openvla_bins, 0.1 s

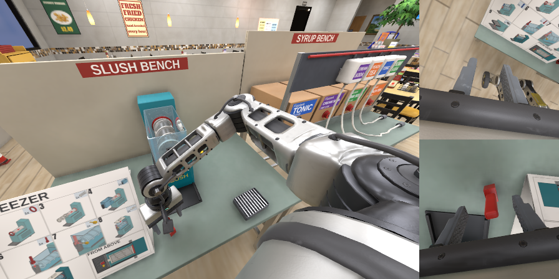R -136 272 467, 2 81 58, -74 41 -54, 70. L -472 245 20, -13 56 82, 77 -46 44, 38. Base. Head -39 37. Camera 574, 0 -80 -60

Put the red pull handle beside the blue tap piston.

128 128 128 128 128 128 69 128 128 128 128 128 128 88 128 128 128 128 128
